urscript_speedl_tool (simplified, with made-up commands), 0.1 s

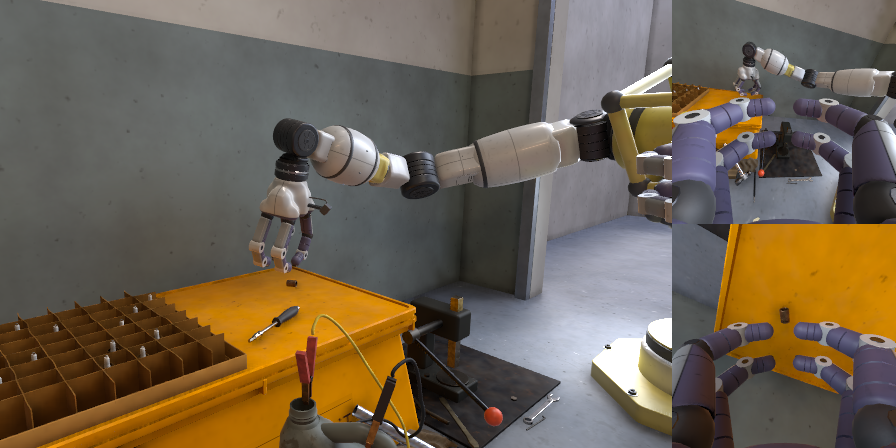R -142 334 1186, -13 99 10, -34 5 -94, 29, tips 29 -27 211, 29 27 211, -29 27 210, -29 -27 210. L 486 54 734, -56 7 83, 81 -18 56, 25, tips 29 25 211, 29 -26 211, -29 -26 211, -29 26 211. Camera 675, 0 18 98, 100 -1 0

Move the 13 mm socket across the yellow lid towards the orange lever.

right: speedl(in_tool([0.006, 0.012, 0.043, -0.78, 0.08, -0.09]), a=5)
right: rq_move(219)
right: set_thumb([0.000, 0.000, 0.000])
right: set_index([0.000, 0.000, 0.000])
right: set_middle([0.000, 0.000, 0.000])
right: set_ring([0.000, 0.000, 0.000])
left: speedl(in_tool([0.000, 0.001, -0.001, 0.00, 0.00, 0.00]), a=5)
left: rq_move(223)
left: set_thumb([0.000, 0.000, 0.000])
left: set_index([0.000, 0.000, 0.000])
left: set_middle([0.000, 0.000, 0.000])
left: set_ring([0.000, 0.000, 0.000])
